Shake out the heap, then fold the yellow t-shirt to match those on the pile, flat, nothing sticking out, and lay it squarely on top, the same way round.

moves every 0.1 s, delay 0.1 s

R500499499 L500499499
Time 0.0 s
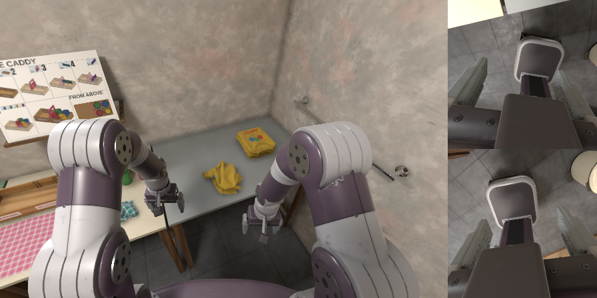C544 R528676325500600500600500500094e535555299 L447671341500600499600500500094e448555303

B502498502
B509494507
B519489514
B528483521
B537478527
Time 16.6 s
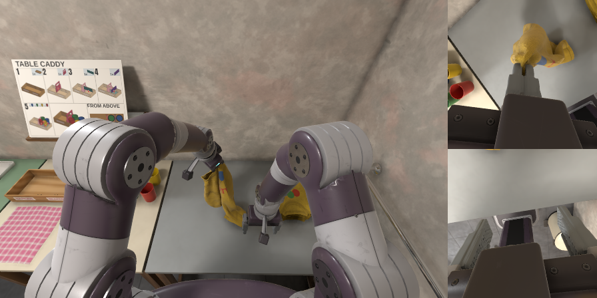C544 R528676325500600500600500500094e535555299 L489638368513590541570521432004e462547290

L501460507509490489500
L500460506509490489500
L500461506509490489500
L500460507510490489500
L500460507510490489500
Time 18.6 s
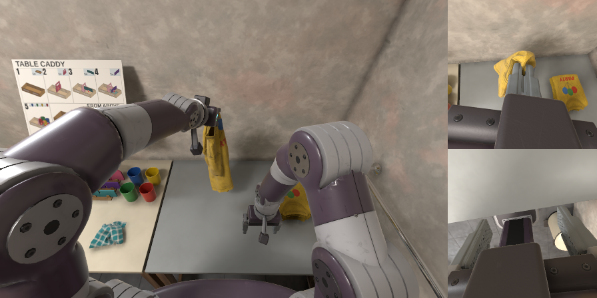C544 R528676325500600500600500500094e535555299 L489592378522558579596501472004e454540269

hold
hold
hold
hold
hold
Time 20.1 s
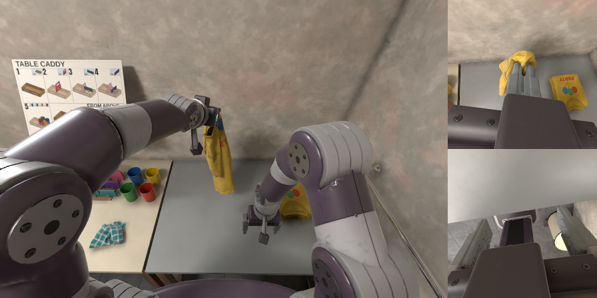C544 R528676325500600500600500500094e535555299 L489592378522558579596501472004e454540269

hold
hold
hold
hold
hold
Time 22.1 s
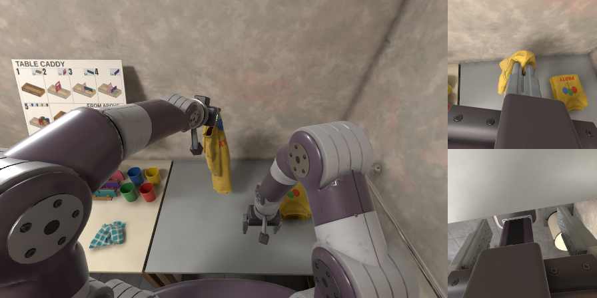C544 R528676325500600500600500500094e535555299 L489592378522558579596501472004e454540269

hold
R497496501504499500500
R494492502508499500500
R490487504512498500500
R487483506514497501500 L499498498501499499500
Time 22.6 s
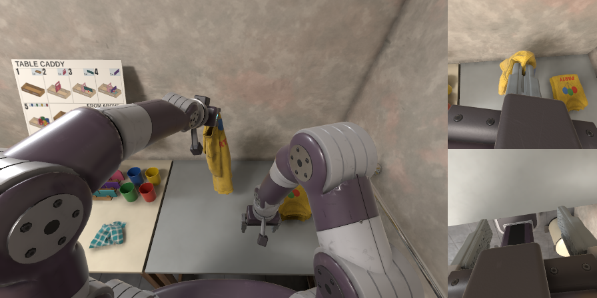C544 R526673326500599510600500501094e534552294 L489592378522558579596501472004e454540269

R484482508516497502500
R484482509516497501497
R486484508515498501500e508508460 Le500499500
R489485508513498501500e505502475 L500499499
R489486508512498501500e501498487
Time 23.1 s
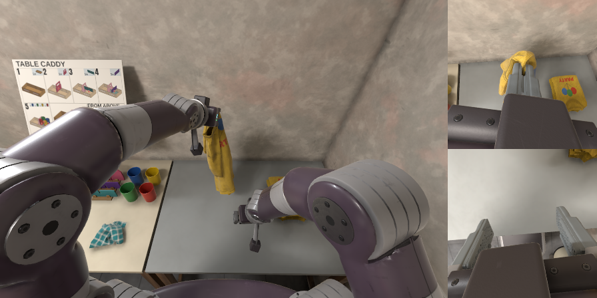C544 R519664332497593537600501506091e536553276 L488591378522557579596500473004e454539269

R487486509512498501500e498496492
R486485510513498501500e498496494
R485482511514498501500e497496495 L500499499500500500500e500500500
R483480512516497501497e496497495 Le500502500
R482479513517497501500e496499495
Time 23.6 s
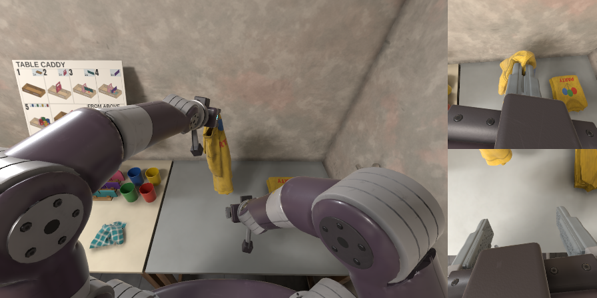C544 R511656337494581558599500511090e535551273 L489592378522557579596500473004e454540269

R481479514517497502500e496501496
R481479515517498503500e495502499
R481478516517498503500e492503502
R480477516517498503500e489503504
R480477517517498503500e487504507
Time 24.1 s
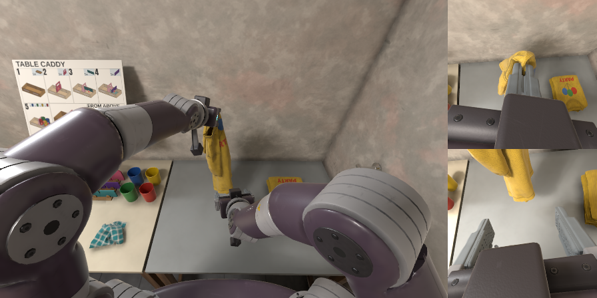C544 R501645345488559580599500515088e532552273 L489592378522557579596500473004e454540269

R480478519517498503497e487507508
R479477520518498503500e487508509
R480477520517498503500
R479477520517498502500e491514506 Le500499500
R482480518515498502500e499520500 L500499499e500498500
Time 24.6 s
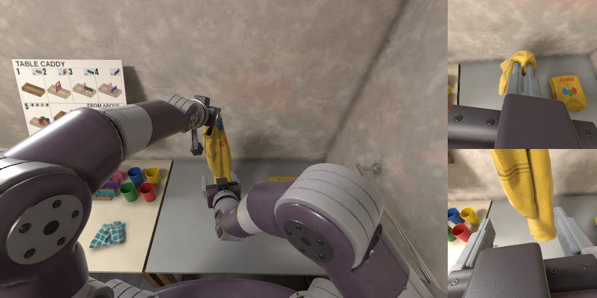C544 R490633356483532593598500518085e525556277 L489592378522557579596500473004e454539269

R487484513512498502500e506521494 Le500498500
R493490507507499501500e506514495
Re503506498
hold
hold
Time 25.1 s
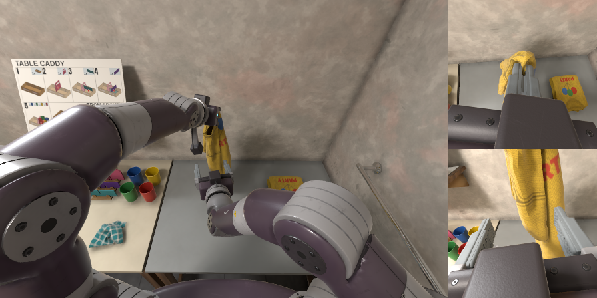C544 R486628360481521596598500519085e527561275 L489591378522557579596500473004e454539269

hold
hold
hold
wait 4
R500500504500502500497
R500501510499505500500
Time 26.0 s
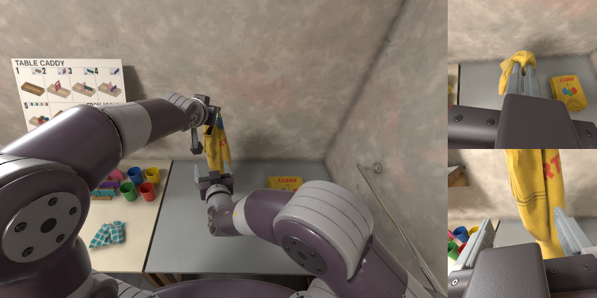C544 R486628360482521596598500518082e526561276 L488591378522557579596500473004e454539269

R499502516498509500494
R499503520497511500488
R499503522497512500500
R500503521497512500500
R500503516498510500500
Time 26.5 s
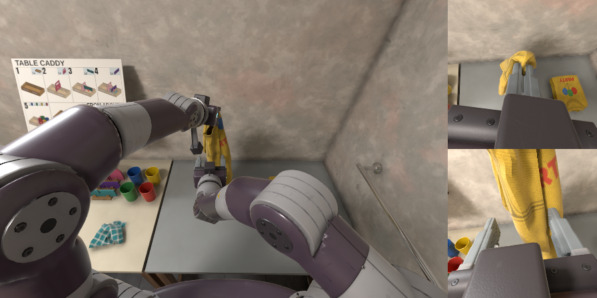C544 R486630371501526597600500499070e519564283 L488591378522557579596500473004e454539269

R500501511498507500500
R500500506499504500500
R500499501500501500497
hold
R501499498
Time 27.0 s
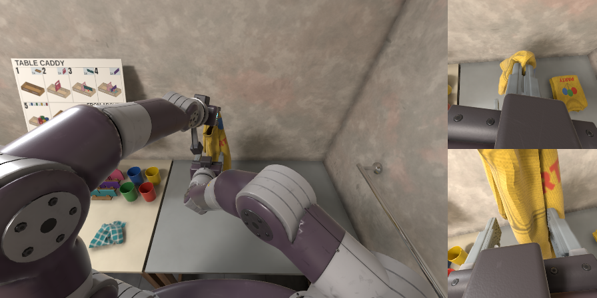C544 R485631375507528596600500493067e516566286 L489591378522557579596500473004e454539269

hold
hold
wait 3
R501498498
hold
hold
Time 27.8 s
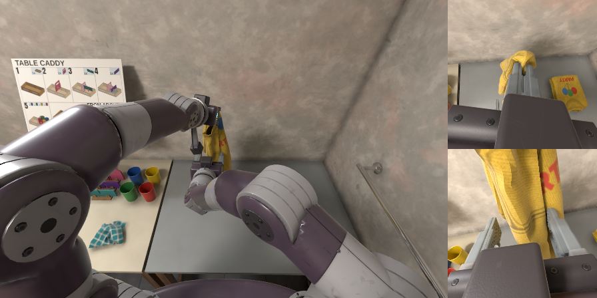C544 R486630374507528596600500493067e516565285 L489591378522557579596500473004e454539269

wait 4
R500499498500500500480
hold
hold
hold
R501499499500500501490
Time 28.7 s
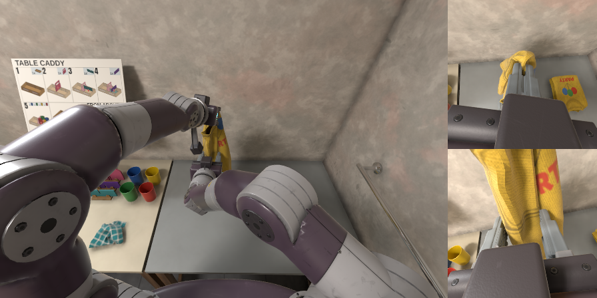C544 R485630374507528596600500493047e516565285 L489591378522557579596500473004e454539269

R501499499500500501490
R501499499500500500490
hold
hold
hold
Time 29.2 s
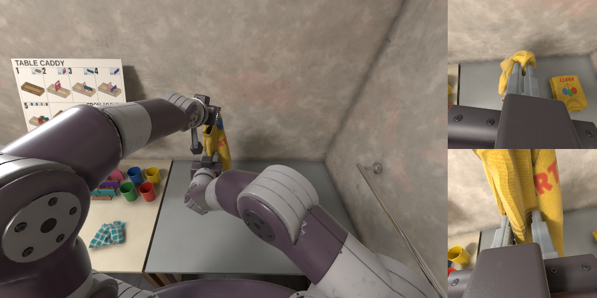C544 R486630374507528596600500493027e516565285 L489591378522557579596500473004e454539269

R500499499501500500490
R500499499501500500490
R500499499500500500494
hold
hold
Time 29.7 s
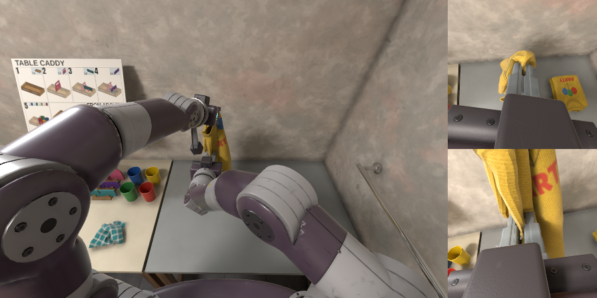C544 R485630374507527596600500493011e516565285 L489591378522557579596500473004e454539269

hold
R501499499500500500494
R501499499500500500494
hold
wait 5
R504498499499499497500 L497501499500500500500
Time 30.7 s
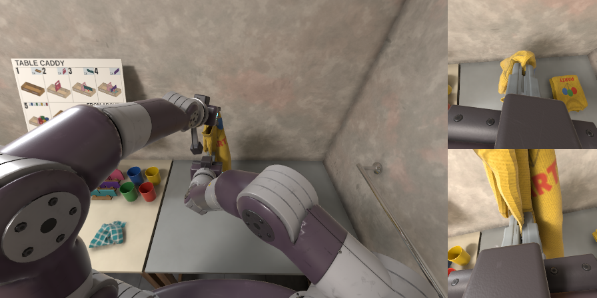C544 R486630374507528596600500493007e516565285 L489591378522557579596500473004e454539269

R509497499497498494500 L494503500499501500500
R515494500494497490500 L490505501499502500500
R519493500492496487500 L487506502499503501500
R520492500492496486500 L486508502499503501500
R519492500492496486500 L486508502499502501500
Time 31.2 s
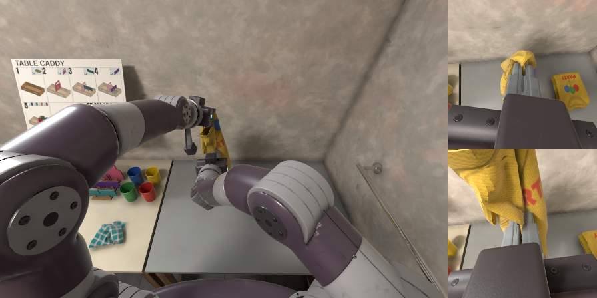C544 R492628375507535593599484498007e522560284 L484594379525559577595500469004e453539270

R517492501492496486500 L487508501499502501500
R516491501492496486500 L488508501499503500500
R515491500492496486500 L490509500498503500500
R512491500492496486500 L491508500498503501500
R509491500493495486500 L492509499499503501500
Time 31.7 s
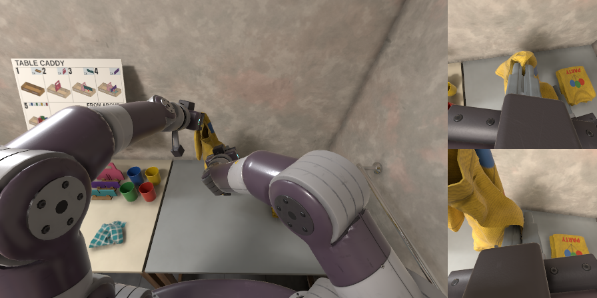C544 R501624375511546588591460510007e527553282 L478599380529561574593500464004e452541273

R507491500493493486500 L493509499499503500500
R505490500494491487500 L494509499499502500500
R504490500495490488500 L496508498500502500500
R503490500495490488500 L496509498500502501500
R503489500495490488500 L495510498499503501500
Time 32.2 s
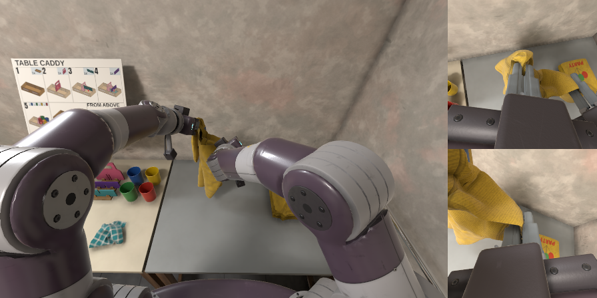C544 R503620376510553584576442528007e530548281 L475604380532562572591500459004e452543274

R503489500495489488500 L495510498e498501505
R503490500495489488500 L496510498500502500500e498501505
R503490499495489489500e502495500 L496509498500502500500e498501505
R502490499495489488500e505494496 L496510498499503500500
R502488499495489488500 L497509498499503500500
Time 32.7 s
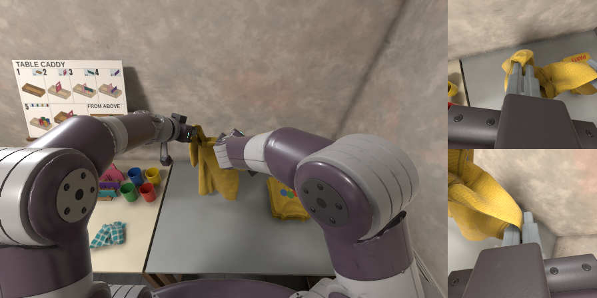C544 R505616376506559580555431547007e532545279 L472611380535563570590500455004e451545277

R502489500494489488500 L498508498
R502490500494489488500 L498508498500502501500
R501489500495489488500 L498508498499503501500
R501489499495489488500 L499507497499503500500
R501489499495489488500 L499506497499502500515
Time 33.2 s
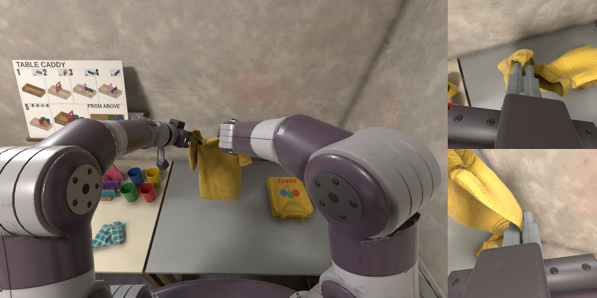C544 R505611377504566575528427563007e533542279 L471616380537564567587500451004e450547279

R501488500496489489500 L500504497500502500500
R501488501497488489500 L501502497500503500535
R501488501498488490500 L501501496500503500500
R500488501499489490500 L501502494500502500519
R500487501500489490500 L501503492501502500500
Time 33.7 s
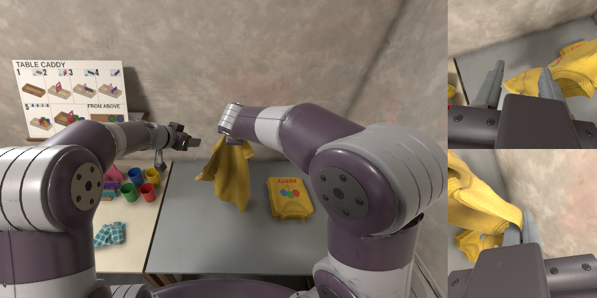C544 R505605378502570571500429570007e534541279 L471618378540564565585500447064e450547279

R500487501500488490500 L500503492501502499503
R500486502500488489500e501500499 L500504491502501499500e499500497
R499486503501488488500e500502499 L499506490503501498503e499500496
R497485502501488488500e500501499 L499508488503501498500e499501495
R496484502501488488500 L498509486503501498503e499502493
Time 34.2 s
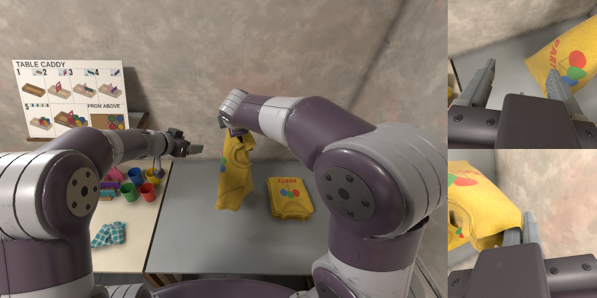C544 R505599379501570572474431568007e535541278 L471620375543561566584500445074e449547278

R496483502502488488500 L497511483503501498500e498502494
R496484501502488488500 L497514482503501498504e498501496
R495482502502488489500e500498500 L497515481503501498500e498502498
R494482502501488489500e499502501 L496516480503501498503e497502498
R494482502501488488500 L495519478503501498500e497503500
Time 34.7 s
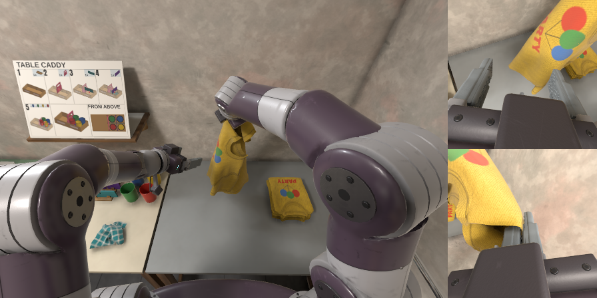C544 R502591381500568573446438557007e534541278 L469627367546556569583500444081e448549275

R493481502501488488500e499500501 L495519477503501498500e496502504
R494484502501491491500e498502502 L496515480503501498500e495500507
R496488501501493494500 L498512485e496501506
R498493500501496497500 L499507492e498502503
Le499501502
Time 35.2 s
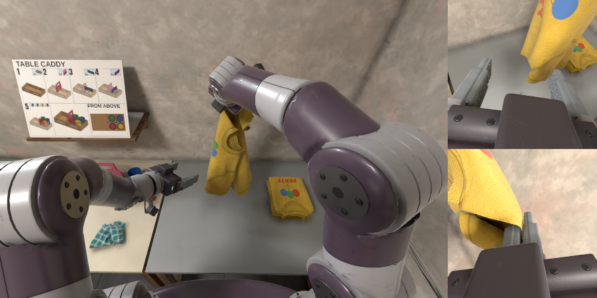C544 R499582382498567574425450544007e534541279 L466636357549550571582500443084e446549277

L501500498500500500500
hold
hold
hold
hold
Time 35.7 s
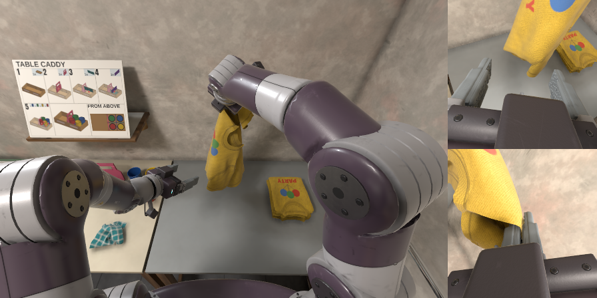C544 R499582382498567574425450543007e533541279 L466636356549550571582500443084e446550277

hold
R501499499500500499500 L501499499
hold
hold
hold
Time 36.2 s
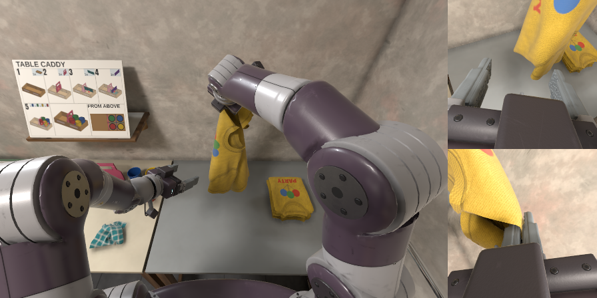C544 R499582382499567574425450543007e533541279 L466636356549550571582500443084e446550277

hold
hold
hold
hold
hold
